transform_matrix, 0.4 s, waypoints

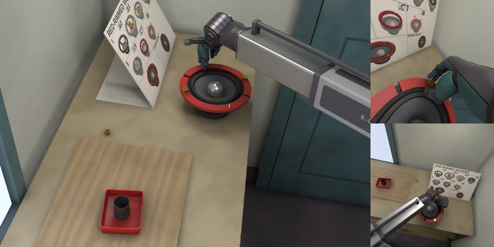R 743 -397 115, -3 0 -100, 47 -88 -2, 23, tips 15 28 122, 23 66 123, 7 67 123, -8 31 78, -18 32 70. Base. Camera 383 818 1059, 23 -68 -70, -92 -37 7
matrix: 0.883 0.469 -0.026 0.743 0.469 -0.883 0.004 -0.397 -0.021 -0.016 -1.000 0.115; gripper: 0.023; thumb: 0.015 0.028 0.122; index: 0.023 0.066 0.123; middle: 0.007 0.067 0.123; ring: -0.008 0.031 0.078; little: -0.018 0.032 0.070
base: 0.000 0.000 0.000

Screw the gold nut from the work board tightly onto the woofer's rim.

matrix: 0.205 0.979 -0.013 0.742 0.979 -0.205 0.002 -0.398 0.000 -0.013 -1.000 0.116; thumb: 0.014 0.028 0.122; ring: -0.008 0.031 0.077
